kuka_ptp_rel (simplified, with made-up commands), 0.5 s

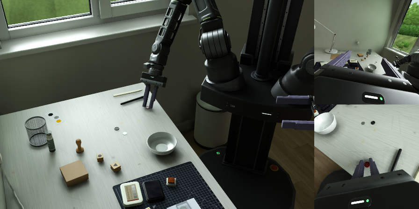R joints -14 -41 -110 141 10 13 60, 166 -460 17, 59 -1 -80, -1 -100 0, 20. L joints 77 16 55 128 59 69 44, 432 108 333, 25 -97 -7, -97 -25 1, 110. Torso joints 532. Camera 1405 71 1025, -75 -29 -60, -37 93 0

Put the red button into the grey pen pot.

R: PTP_REL {A1 11.56, A2 4.73, A3 11.03, A4 1.82, A5 3.04, A6 5.77, A7 1.06}
R: GRIP(0.0)
